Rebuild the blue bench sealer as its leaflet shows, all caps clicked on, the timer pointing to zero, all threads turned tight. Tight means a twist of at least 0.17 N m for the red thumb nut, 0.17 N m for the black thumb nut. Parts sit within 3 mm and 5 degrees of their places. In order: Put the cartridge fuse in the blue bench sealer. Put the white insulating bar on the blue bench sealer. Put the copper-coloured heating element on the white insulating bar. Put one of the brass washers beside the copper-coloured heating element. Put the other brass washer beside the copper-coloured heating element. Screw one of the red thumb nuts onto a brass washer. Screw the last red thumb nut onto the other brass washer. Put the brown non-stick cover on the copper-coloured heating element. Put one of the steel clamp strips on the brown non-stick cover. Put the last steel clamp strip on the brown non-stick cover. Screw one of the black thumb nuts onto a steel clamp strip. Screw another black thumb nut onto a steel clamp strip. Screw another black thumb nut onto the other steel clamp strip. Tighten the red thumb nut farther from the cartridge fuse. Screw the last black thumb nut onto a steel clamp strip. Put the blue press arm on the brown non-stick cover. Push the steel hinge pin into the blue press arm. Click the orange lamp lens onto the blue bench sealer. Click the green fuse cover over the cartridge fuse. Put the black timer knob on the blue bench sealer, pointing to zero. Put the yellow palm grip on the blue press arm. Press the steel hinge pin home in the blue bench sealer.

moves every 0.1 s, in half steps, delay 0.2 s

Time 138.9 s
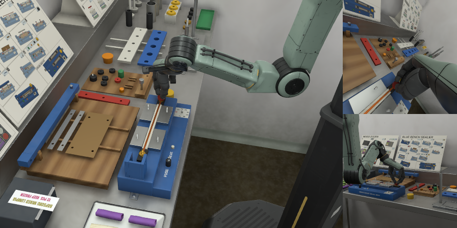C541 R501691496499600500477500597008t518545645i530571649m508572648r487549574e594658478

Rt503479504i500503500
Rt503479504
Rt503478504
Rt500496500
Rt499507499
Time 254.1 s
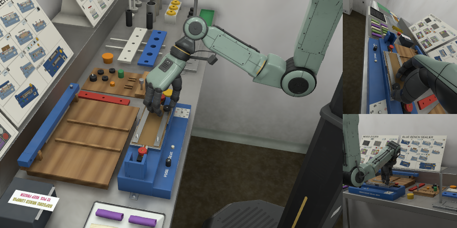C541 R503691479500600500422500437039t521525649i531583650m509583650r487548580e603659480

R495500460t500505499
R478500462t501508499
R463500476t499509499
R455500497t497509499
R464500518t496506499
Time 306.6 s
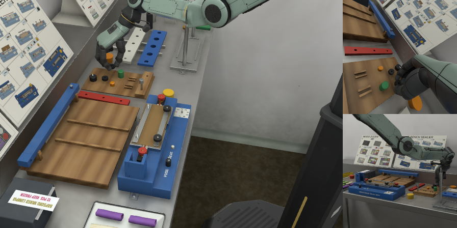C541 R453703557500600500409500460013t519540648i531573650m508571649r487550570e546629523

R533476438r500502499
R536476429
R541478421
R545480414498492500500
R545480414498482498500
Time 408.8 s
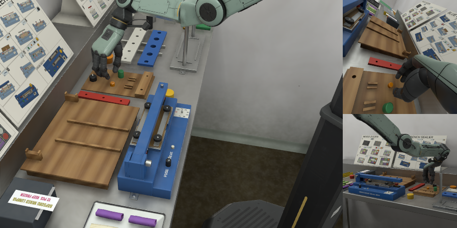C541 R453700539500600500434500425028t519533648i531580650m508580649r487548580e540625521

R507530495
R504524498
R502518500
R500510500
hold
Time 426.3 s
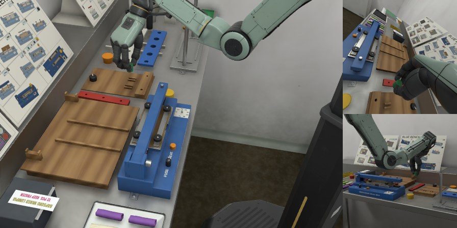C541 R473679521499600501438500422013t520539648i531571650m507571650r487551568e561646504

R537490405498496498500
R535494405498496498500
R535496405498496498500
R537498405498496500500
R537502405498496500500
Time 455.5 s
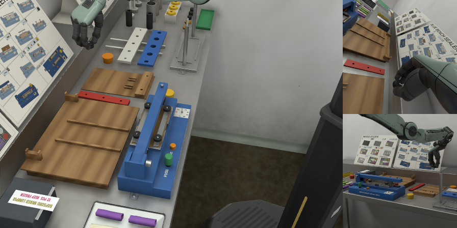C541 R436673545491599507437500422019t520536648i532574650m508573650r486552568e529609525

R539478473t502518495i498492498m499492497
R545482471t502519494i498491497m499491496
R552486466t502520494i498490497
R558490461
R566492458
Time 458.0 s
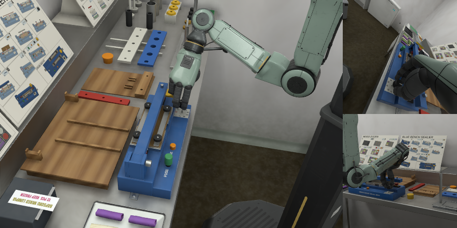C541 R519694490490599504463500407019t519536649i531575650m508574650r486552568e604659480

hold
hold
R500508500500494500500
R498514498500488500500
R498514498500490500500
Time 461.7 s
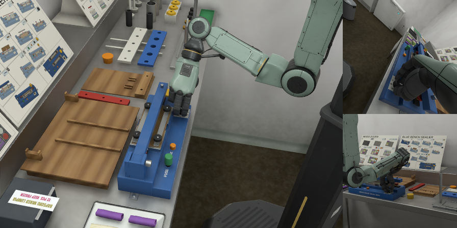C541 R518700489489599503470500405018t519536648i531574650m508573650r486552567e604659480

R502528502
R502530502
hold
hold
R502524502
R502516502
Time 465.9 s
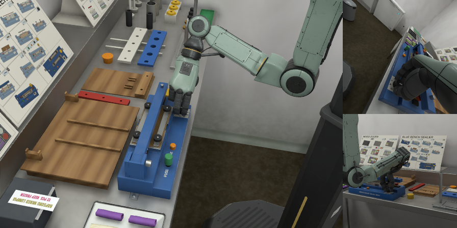C541 R518699489490599503470500405018t519536649i531574650m508573650r486552567e603659480

R500502500t503528490i497485494
hold
Rt502526491i497487495m500487494
Rt501517495i499491497m500492496
Rt500506499i500497499m500497499
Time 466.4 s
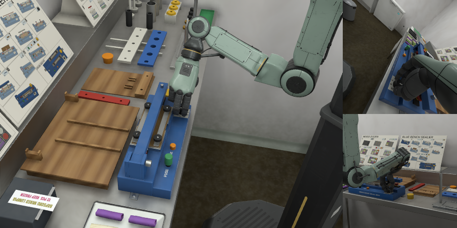C541 R518700489490599503470500405018t519537648i531574650m507573650r486552567e604659480

Rt500499500i500500501m499500500
Ri500501500m500501500
hold
Rt500500499i500501499
Rt500498500i499503500m500502500
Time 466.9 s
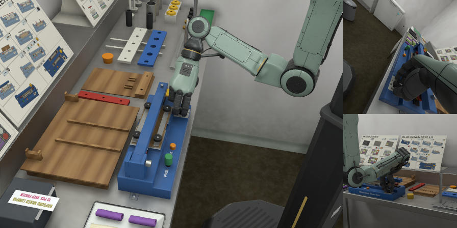C541 R518700489490599503470500405021t519534649i531576651m507574650r486552567e604659480

Rt500496500i499504500m500504500
hold
Rt500499500m500503500r500498504
Rm501502500r500497507
Rr500497508
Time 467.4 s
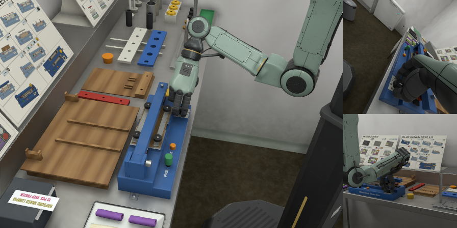C541 R518700489490599503470500405029t519531649i531580650m507578650r486552567e604659480

R500498500r500499507
R500496500t500501500r500500506
hold
hold
hold
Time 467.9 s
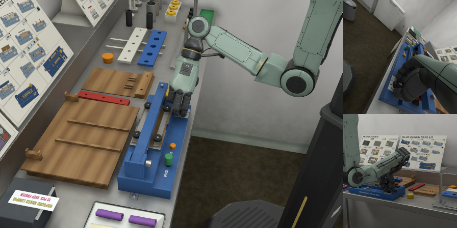C541 R518699489490599503470500405029t519532649i531580650m508580650r486549577e603659480

Rt500503500i500497500m500496500r500500501
Rt500505500i500495500m500495500
Ri500495500m500495500
Rt500501500i500498500m500495500
Rt501504499i500497499m500497499
Rt502516496i499492498m500493497r500500497
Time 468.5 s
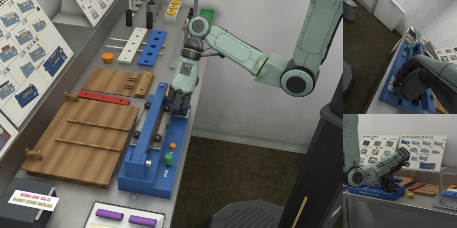C541 R518699489490599503470500405022t519535649i531577650m508576650r486549580e603659480

Rt503526491i498488496m499489494r500500496
Rt503529489i498486495m499488494
Rt503529490i498485495m499487494r500500497
R500506500t502527490r500500497
R500510500r500500497
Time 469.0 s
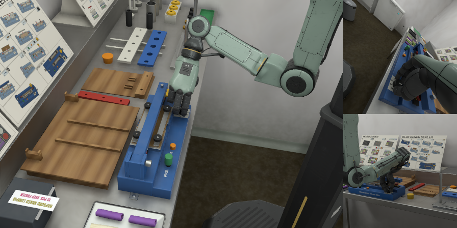C541 R518699489490599503470500405018t520538648i531576650m507574649r486549576e603659480

R500512500r500501497
R500516500r500501497
R500518500
R500518500r500501497
R500518500
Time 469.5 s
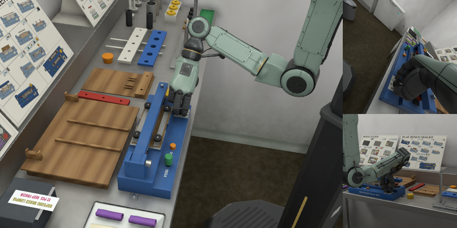C541 R518700489489599503470500405018t519538648i531575650m507574649r486550572e603659480

hold
Rt503528490r500501498
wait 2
R500510500
R500502500
R500496500
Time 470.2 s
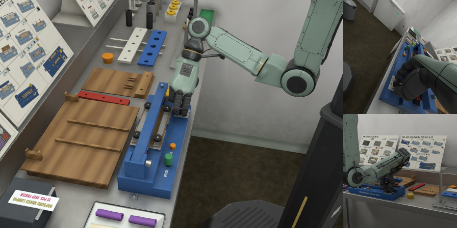C541 R518700489489599503470500405017t519538648i531575649m507574649r486551567e603659480

R500490500
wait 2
Rt502521493i498489497m500490496
Rt501507498i499496499m500496499
Rt500499500i500501500m500501500
hold
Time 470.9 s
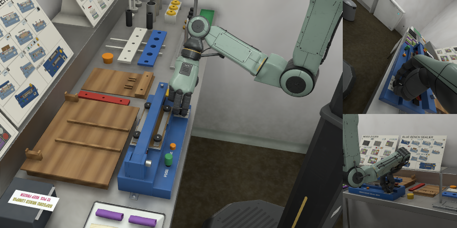C541 R518700489490599503470500405018t520537648i531576650m507574650r486551567e603659480

R502494500
Rt500500499i500501500m500501500
Rt500497500i500503500m500503500
Rt500493500i500507500m500507500r500499503
Rt500493501i499506500m500508500r500499506
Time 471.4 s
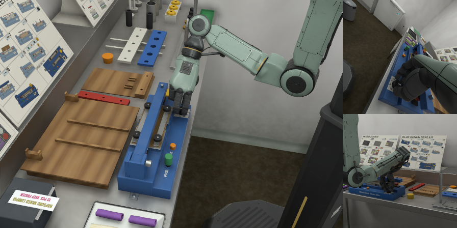C541 R519698489490599503470500405022t520536648i532577650m507575650r486551567e603659480

Rm501506500r500499506
Rr500499507
Rr500499506
R500498500r500498505
R500484500
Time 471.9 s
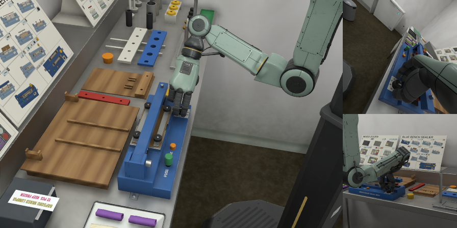C541 R519699489490599503470500405037t519528649i531584650m508584650r486550574e603659480

R498468500
R492460503r500500501
R486462504
R490478503
hold
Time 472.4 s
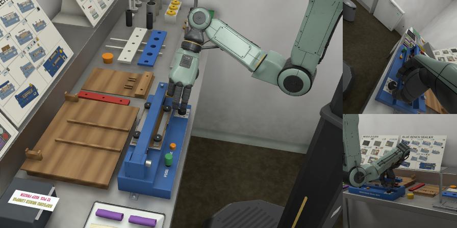C541 R517691490490599503470500405037t519528649i531584650m508584650r486548580e602659481

hold
R500500500
R498498500500502500500t500499500i500501500m500501500
R497484506498514500500t500495500i500505500m500505500
R496470515496526498500t500492500i500508500m500508500
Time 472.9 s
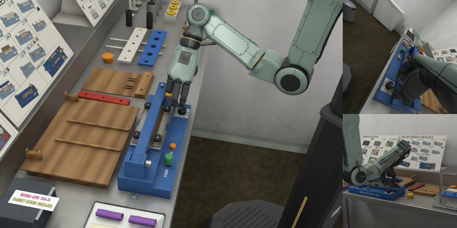C541 R517690490490599503470500405037t519528649i531584650m508584650r486548580e600659482

R496462519496532498500t500492500i500507500m500507500
R495460523498534498500
R493464529498534498500i500502500m500502500
R489468531496534498500
R488474536496534498500
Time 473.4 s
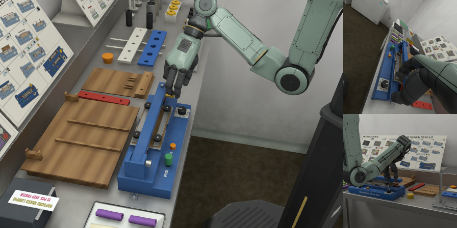C541 R516681495492600503446498416054t519519649i531592650m508593650r486548580e600659482

R489480542498534498500
R489490544498534498500
R487498544498536498500
R487508542500536498500
R489516542500534498500
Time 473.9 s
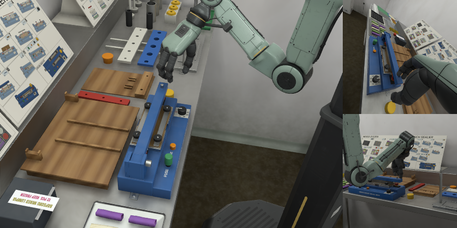C541 R512675506494600501421496439055t519519649i531593650m508593650r486548580e599659483

R490524537498534498500
R490530533500536500500
R491534531500536500500
R493538527500534498500
R495540523500534498500
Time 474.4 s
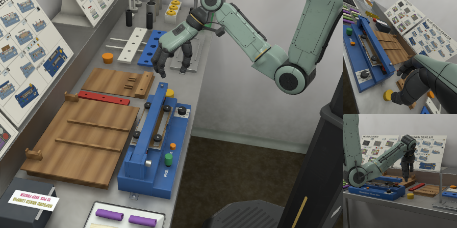C541 R509681516496600501405497469055t519519649i531593650m508593650r486548580e601659482

R494542521500534498500
R494544519500536500500
R496544515502534500500
R497542510502532498500
R497536508500528498500
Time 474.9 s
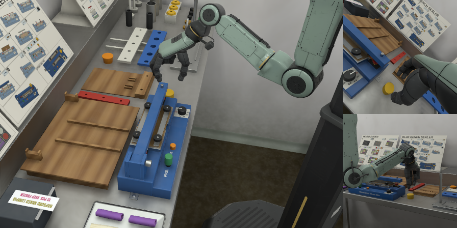C541 R508692522499600499400499499055t519519649i531593650m508593650r486548580e605659479

R498522504500516500500
R500508500502506500500
hold
hold
R499516492
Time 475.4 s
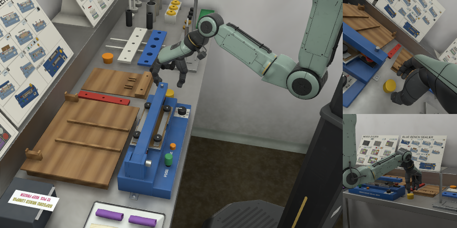C541 R507699524500600500402500520055t519519649i531593650m508593650r486548580e608659477

R496530486
R498534486
R499530490
R499526494
R500520498
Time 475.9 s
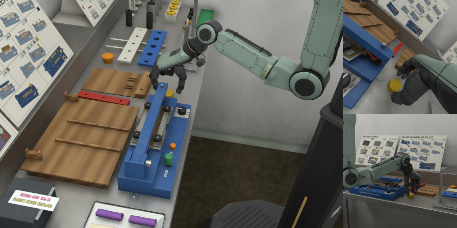C541 R507705522500600500402500519055t519519649i531593650m508593650r486548580e610659476

hold
R500502500
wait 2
Rt500505500i500496500m500496500
Rt500506500i500494500m500495500
Rm500495500
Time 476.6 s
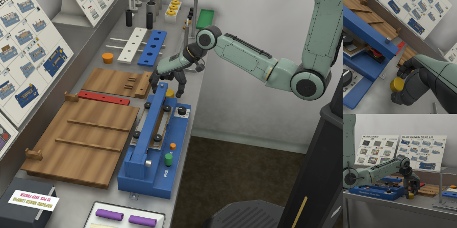C541 R507708521500600500402500519055t519519649i531593650m508593650r486548580e611659476

Rt500505500i500494500m500495500
Rt500504500i500494500m500495500
Rt500504500i500494500m500495500
Rt500505500i500494500m500495500
Rt500500499i500499500m500495500
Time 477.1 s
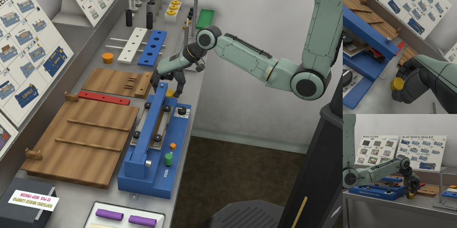C541 R507708521500600500402500519040t519526649i531584650m508586650r486548580e611659476

Rt500502499i500497499m500499499
Rt501513497i499493498m500496498r500500498
Rt502525495i499488497m500492497r500500496
hold
R500494500t502522495i498488497m499491497r500500496
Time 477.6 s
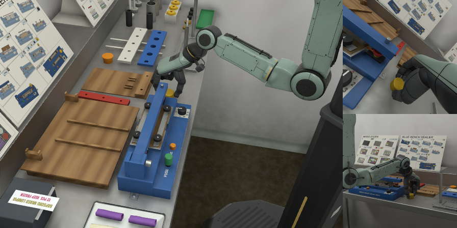C541 R507708521500600500402500519036t519527649i531581650m508582649r486548580e611659476

R500486500m499490496r500500497
R500478500t503522494r500500497
R500474500i498487497m500490497r500501497
R500464498r500501497
R500448496r500501497
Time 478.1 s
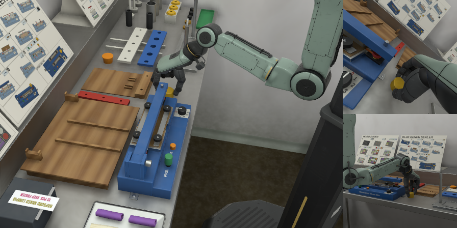C541 R507706521500600500402500519033t519529649i531582650m508582649r486548574e610659476

R497432490r500501497
R496420480t502524493i498486496m500489496r500501497
R492416465t503527492i498485495m500488495r500501498
R486420447t503529491i498483495m500487495r500502499
R483436436
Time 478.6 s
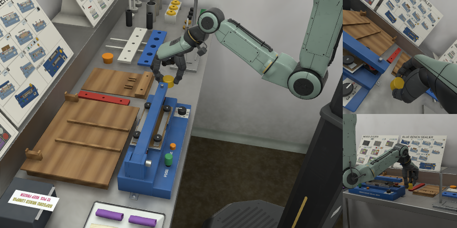C541 R506690519500600500402500519033t519529649i531582650m508582650r486550569e608659477

R482456430i498484496
R484472433
R488486445
R492496465
R496500486
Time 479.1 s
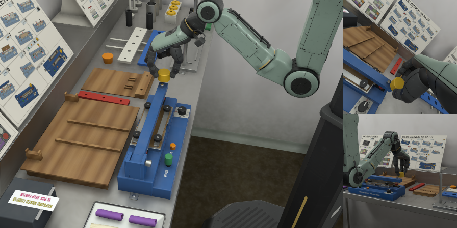C541 R502674502500600501402500520033t519530649i532581650m508582649r486552568e605659479

R500500498
hold
hold
R500508500
R498518500
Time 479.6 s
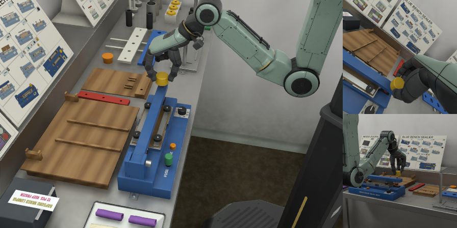C541 R501674498500600500402500519033t519530649i532581650m508582649r486552568e604659480

R498518500
R500512500
hold
hold
hold
